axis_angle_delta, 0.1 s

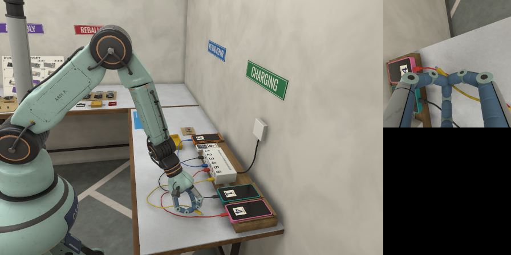R 483 -107 58, 41 -40 -82, -58 58 -57, 1, tips 0 -7 131, 9 4 132, -9 4 132. Base. Camera 298 -700 708, 22 86 -46, 97 -23 5

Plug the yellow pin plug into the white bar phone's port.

position: 0.0 2.4 2.7; rotation: -0.54 -0.57 0.62 4.1; gripper: 0.0; thumb: 0.0 0.1 0.0; index: -0.4 -0.2 -0.3; middle: 0.4 -0.2 -0.3
base: 0.0 0.0 0.0
